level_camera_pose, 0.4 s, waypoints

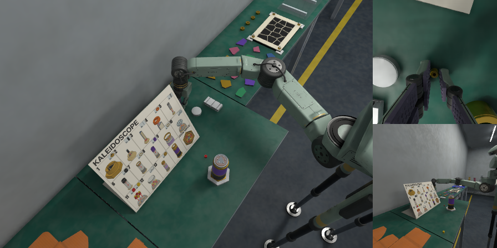R -50 1065 771, 0 100 0, -91 0 42, 13. Base. Camera 1088, -2 85 52, 100 3 0
R487766443500600500409500542013 B500500500

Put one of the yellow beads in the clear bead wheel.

R488765443500600500409500542008
